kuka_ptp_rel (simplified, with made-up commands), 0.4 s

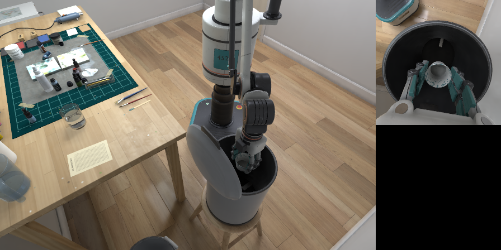R joints -11 63 144 0 90 56, 718 130 29, 0 -1 -100, 71 71 0, 59. Torso joints 158. Camera 1162 54 729, -62 -17 -76, -21 98 -5

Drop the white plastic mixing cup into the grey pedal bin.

PTP_REL {A1 -0.01, A2 2.01, A3 1.30, A4 0.00, A5 -0.02, A6 0.02}
GRIP(57.9)
